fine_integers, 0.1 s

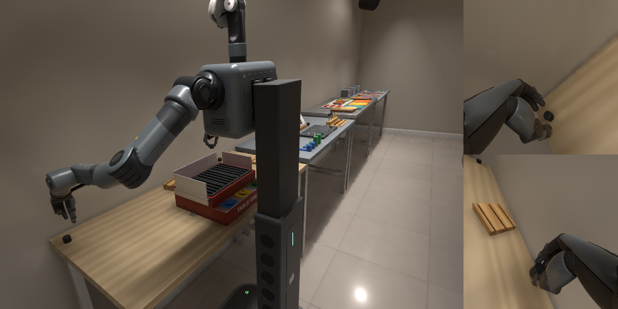R 558 -395 167, 0 0 -100, 83 56 0, 21, tips 17 29 123, 25 65 125, 6 66 124, -14 43 57. L 546 489 124, 0 -1 -100, -99 10 0, 39, tips 17 -19 124, 26 -74 125, 6 -74 124, -13 -40 67. Base. Camera -505 809 656, 57 -75 -33, -81 -58 -6
55849,-39523,16715,14660,27774,16,2058,1684,2856,12343,2516,6515,12477,560,6612,12412,-1358,4310,5652,54635,48904,12448,21008,-23273,21,3855,1683,-1922,12363,2601,-7423,12487,560,-7431,12450,-1305,-3969,6675,0,0,0

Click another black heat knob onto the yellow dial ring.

55856,-39550,16700,14667,27782,17,582,1849,4509,11877,2416,5619,12287,560,5919,12134,-1346,4284,5585,58515,50535,10032,21859,-22579,-47,3921,1677,-1876,12279,2613,-7444,12488,560,-7364,12453,-1312,-3942,6689,3,0,1
